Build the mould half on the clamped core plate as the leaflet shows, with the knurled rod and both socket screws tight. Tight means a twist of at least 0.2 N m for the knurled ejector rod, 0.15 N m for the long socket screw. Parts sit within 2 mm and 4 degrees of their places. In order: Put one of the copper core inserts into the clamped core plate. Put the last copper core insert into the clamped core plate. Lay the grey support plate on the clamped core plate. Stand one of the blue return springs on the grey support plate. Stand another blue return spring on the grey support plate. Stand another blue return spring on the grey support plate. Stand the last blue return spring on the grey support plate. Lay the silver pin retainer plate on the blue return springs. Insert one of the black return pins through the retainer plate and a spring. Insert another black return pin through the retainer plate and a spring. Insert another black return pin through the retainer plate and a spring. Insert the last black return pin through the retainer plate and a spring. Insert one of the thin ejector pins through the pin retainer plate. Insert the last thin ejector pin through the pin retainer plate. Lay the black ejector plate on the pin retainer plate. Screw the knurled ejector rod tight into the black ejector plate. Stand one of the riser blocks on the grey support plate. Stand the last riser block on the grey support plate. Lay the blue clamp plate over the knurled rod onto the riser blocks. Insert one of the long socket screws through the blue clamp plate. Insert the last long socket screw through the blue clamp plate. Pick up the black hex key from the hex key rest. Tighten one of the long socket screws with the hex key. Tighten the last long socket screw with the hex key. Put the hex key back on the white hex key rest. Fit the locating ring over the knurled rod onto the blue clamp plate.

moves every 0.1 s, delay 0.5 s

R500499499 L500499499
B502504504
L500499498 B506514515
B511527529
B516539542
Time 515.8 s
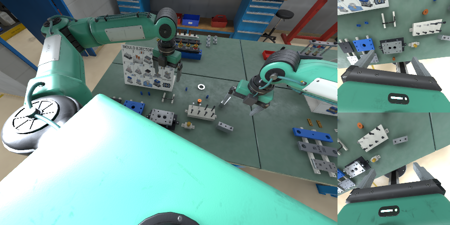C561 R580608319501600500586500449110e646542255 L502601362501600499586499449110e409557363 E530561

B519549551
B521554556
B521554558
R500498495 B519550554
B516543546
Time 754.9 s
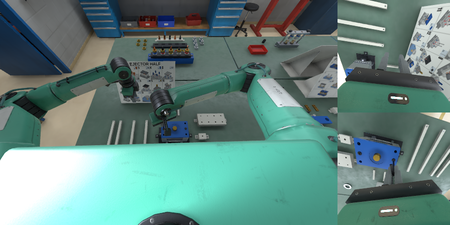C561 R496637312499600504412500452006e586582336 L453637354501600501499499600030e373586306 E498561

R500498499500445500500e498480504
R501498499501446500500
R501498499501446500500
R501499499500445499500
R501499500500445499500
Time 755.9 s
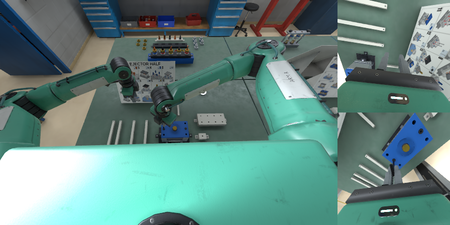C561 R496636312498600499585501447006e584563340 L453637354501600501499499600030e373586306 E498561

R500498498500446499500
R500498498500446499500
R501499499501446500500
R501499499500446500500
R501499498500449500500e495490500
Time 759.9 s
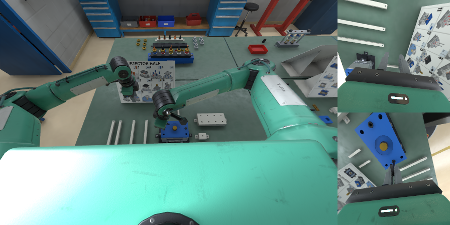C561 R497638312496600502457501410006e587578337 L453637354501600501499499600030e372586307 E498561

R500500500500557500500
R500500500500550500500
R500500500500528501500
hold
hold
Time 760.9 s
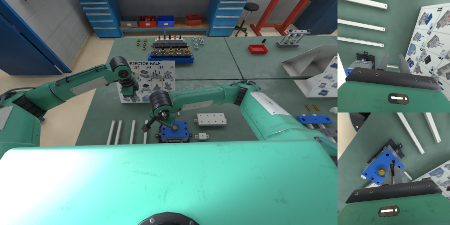C561 R496638312501600504413499550006e585598330 L453636354501600501499499600030e373586307 E498561

R501493500501474500500
R501495498501455500500
R502496498501447500500
R502498498500446500500e505476508
R501499499500446500500
R501498499501446500500
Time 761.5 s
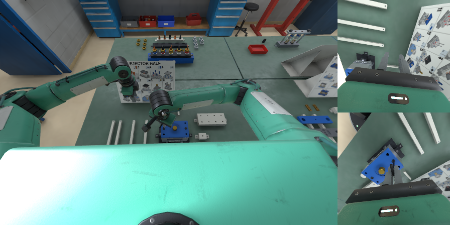C561 R496637312501600504411499546006e585596331 L453637354501600501499499600030e373586306 E498561

R501498499501445500500
R501499499501445500500
R501499500501446500500
R502498499501446499500
R501498499500446499500e500480505
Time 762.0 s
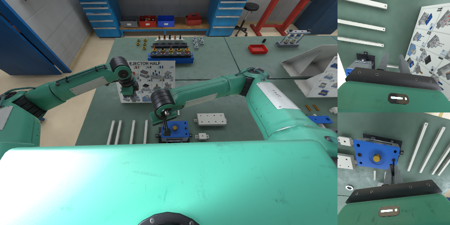C561 R497636312498600504411500455006e587585335 L453636354501600501499499600030e373586306 E498561

R500499499500445500500
R500499499501445500500
R501498499501446500500
R501498499500446500500
R501498499500446500500
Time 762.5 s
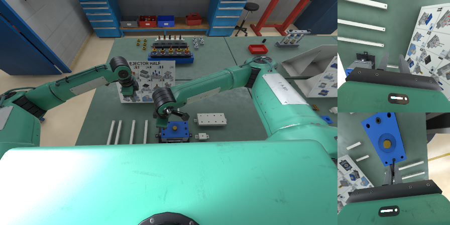C561 R497636312496600502493502400006e587575338 L453636354501600501499499600030e373586306 E498561

R500499499501446500500
R501499499501446500500e493483503
R501499499501446500500
R500498499501446499500
R500498499501445499500
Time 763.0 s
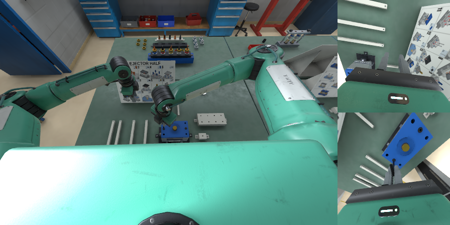C561 R497635312497600498583501444006e586566340 L453636354501600501499499600030e373586306 E498561

R501499499501445500500
R501499498501446500500
R501498498501446500500
R501498498501446500500
R501499499501449500500
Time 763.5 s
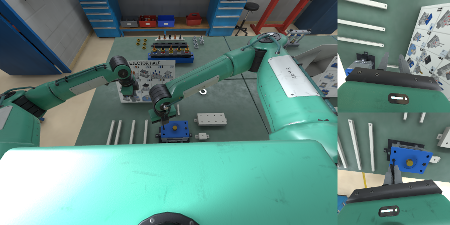C561 R496634312501600498591500542006e582558341 L453636354501600501500499600030e373586306 E498561

R501499499500468499500
R501499499500489500500
hold
R501500498500500500500
hold
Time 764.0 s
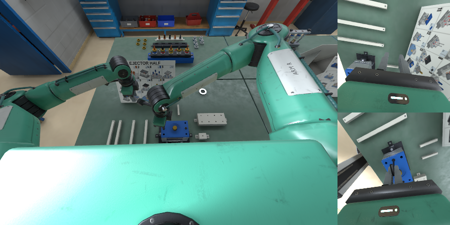C561 R496634312502600501510499599006e578552342 L453636354501600501499499600030e373586306 E498561

R501499499
R501499499500501500500
R501501499500505500500e499498500
R501504499500510500500e499502500
R501505499500509499500
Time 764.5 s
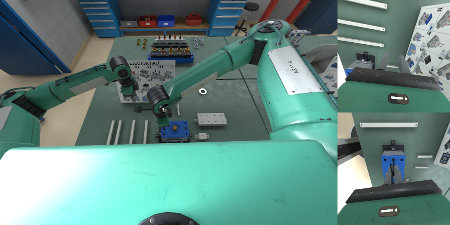C561 R496634312503600502481499598006e577551342 L453636354501600501499499600030e373586306 E498561

R501505499500505500500
R501503499500503500500
R501503499500503500500
R501503499500505500500
R501502499500508500500
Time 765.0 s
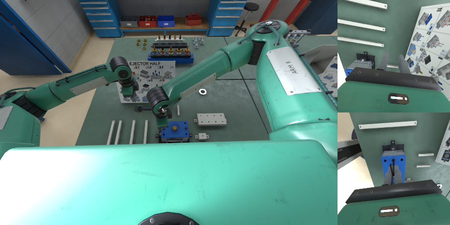C561 R496636312503600501489499599006e577552342 L453637354501600501499499600030e373586306 E498561

R501501499500523500500
R501500499500542500500
R501500499500553501500
R501500499499556501500
R501500500499557501500
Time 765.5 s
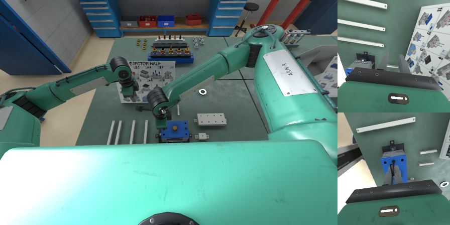C561 R496638312504600501498499600006e576554342 L453637354501600501499499600030e373586306 E498561

R501500499499556500500
R501500499500556500500e509510498
R501500499500557500500
R501500499500557501500
R501500499500557501500
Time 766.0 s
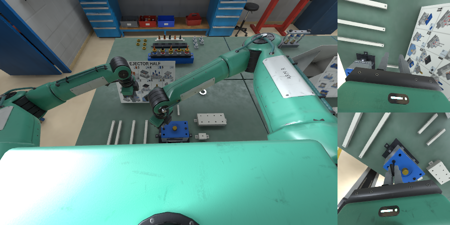C561 R496639312502600498568500573006e580560341 L453637354501600501499499600030e373586306 E498561

R501500499499557501500
R501500499499557501500
R501500499500557500500
R500500499500556500500
R500500499500556500500
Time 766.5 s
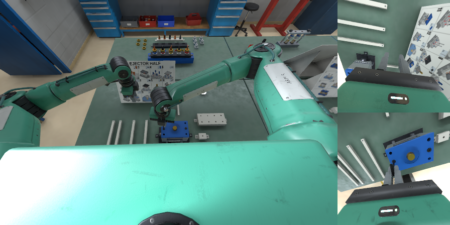C561 R496638312499600497597500475006e584566340 L453637354501600501499499600030e373586306 E498561

R501500499500557501500e503516495
R501500499500557501500
R500500499500556501500
R500500499500557500500
R500500499500557500500
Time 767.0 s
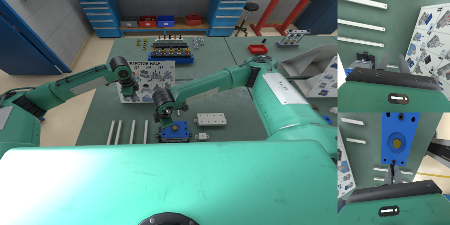C561 R497639312496600500523501403006e588576337 L453637354501600501499499600030e373586306 E498561

R500500499500556501500
R500500499500557501500
R500500499500557500500e496513495
R500500500500556500500e495503500
R500500500500539500500
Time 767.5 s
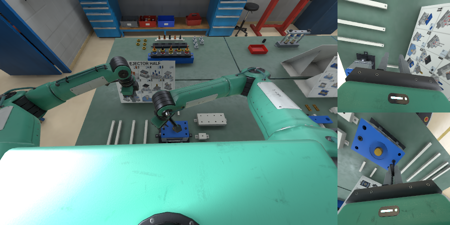C561 R497639312497600504425500434006e587587334 L453637354501600501499499600030e373586307 E498561

R500500500500517500500
hold
hold
R501496499501497501500
R501493499501492501500
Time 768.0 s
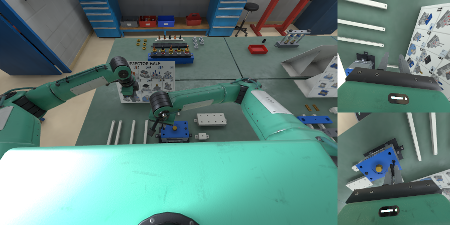C561 R496639312501600504406500534006e585595331 L453637354501600501499499600030e373586307 E498561

R501493499501474500500
R501495499501456500500
R501497498500448500500e505475509
R502498498500446500500
R501498499501445500500
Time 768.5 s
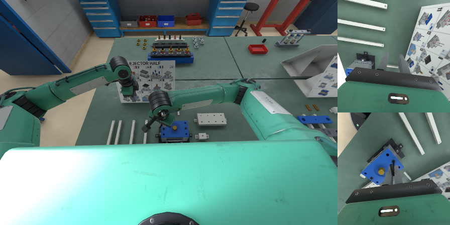C561 R496638312501600504411500546006e585596331 L453636354501600501499499600030e373586307 E498561

R501498499501445500500
R501499499500445500500
R501499499500446500500
R501499499500446500500
R501498499500445500500
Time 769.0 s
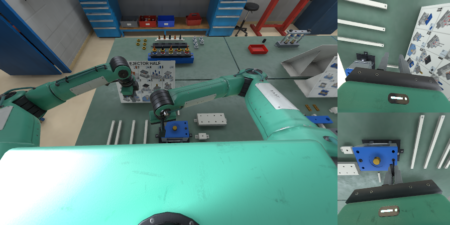C561 R496636312499600505404500471006e586586335 L453636354501600501499499600030e373586306 E498561

R501498500501446500500e500480504
R501498499501446500500
R501499499500445500500
R500499499500445500500
R500498499500446500500
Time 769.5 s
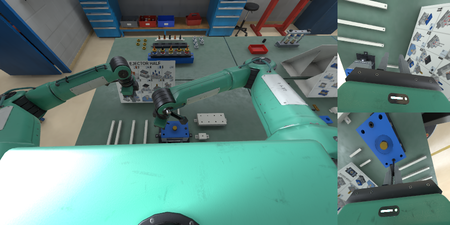C561 R496636312496600502477501403006e587576337 L453636354501600501499499600030e373586306 E498561

R500498499500446500500
R501499499501446500500
R501499499501446500500
R501498498500446500500
R501498499500446500500e493487502
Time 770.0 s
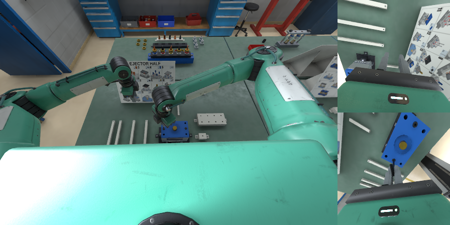C561 R496636312497600498572501430006e586567339 L453637354501600501499499600030e373586306 E498561

R501499499501445500500
R501499499501445500500
R500498498501446500500
R500498499501446500500
R501499499501445500500e495487501
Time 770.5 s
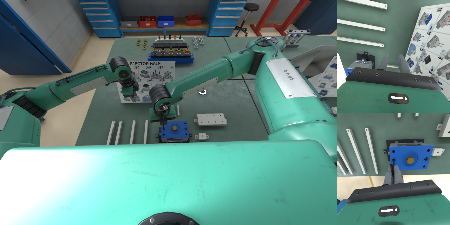C561 R496635312500600497597500526006e582560341 L453637354501600501499499600030e373586306 E498561

R502499498500449500500
R501499498500468500500
hold
hold
R501499499500500500500
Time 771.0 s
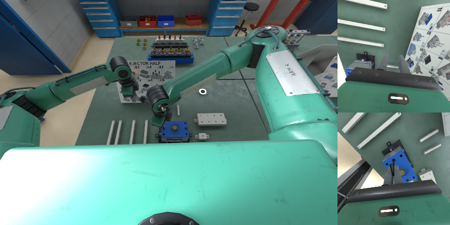C561 R496635312503600500517499599006e577552342 L453636354501600501499499600030e373586306 E498561

hold
hold
R502500499501502500500
R502503499501505500500
R501505499500507500500
R501504499500505500500
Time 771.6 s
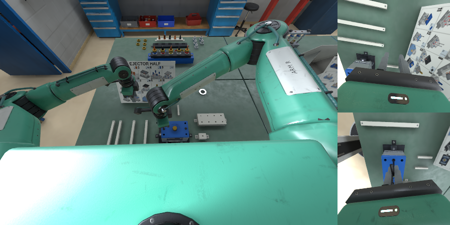C561 R496635312503600501478499598006e576551342 L453637354501600501499499600030e373586306 E498561

R501504499500503500500
R501503499500503500500
R501503499500504500500
R501502499500506500500
R501502499500514500500
